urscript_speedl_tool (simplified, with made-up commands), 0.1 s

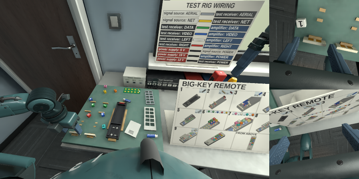R 346 151 228, -1 100 1, 99 1 -12, 110. L -280 437 195, 0 100 -1, 99 0 -12, 59. Base. Camera 497, 0 68 73, 100 0 0

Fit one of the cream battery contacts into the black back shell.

right: speedl(in_tool([0.000, 0.000, 0.000, 0.00, 0.00, 0.00]), a=5)
right: rq_move(0)
left: speedl(in_tool([0.001, -0.001, 0.028, 0.00, 0.00, 0.00]), a=5)
left: rq_move(118)
set_base([0.000, 0.000, 0.00])
